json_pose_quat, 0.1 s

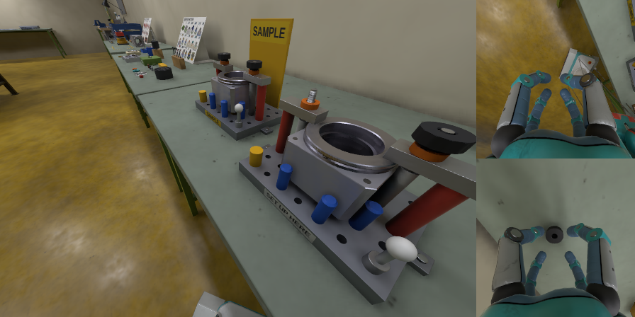R 564 -403 868, -1 0 -100, 14 99 0, 50, tips 0 -32 123, 32 0 123, 0 31 123, -32 0 123. L 314 444 1109, 1 0 -100, 88 -47 0, 24, tips 0 19 123, 19 0 123, 0 -19 123, -19 0 124. Base. Camera 157 26 1034, 71 23 -66, 31 -95 0
{"right": {"position": [0.564, -0.403, 0.868], "rotation": [0.005, -0.073, -0.997, 0.001], "gripper": 0.050, "thumb": [0.000, -0.032, 0.123], "index": [0.032, 0.000, 0.123], "middle": [0.000, 0.031, 0.123], "ring": [-0.032, 0.000, 0.123]}, "left": {"position": [0.314, 0.444, 1.109], "rotation": [0.001, 0.857, 0.516, 0.003], "gripper": 0.024, "thumb": [0.000, 0.019, 0.123], "index": [0.019, 0.000, 0.123], "middle": [0.000, -0.019, 0.123], "ring": [-0.019, 0.000, 0.124]}, "base": [0.000, 0.000, 0.000]}

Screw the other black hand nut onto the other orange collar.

{"right": {"position": [0.565, -0.404, 0.865], "rotation": [0.003, -0.062, -0.998, 0.002], "index": [0.031, 0.000, 0.123]}, "left": {"gripper": 0.025, "ring": [-0.019, 0.000, 0.123]}}
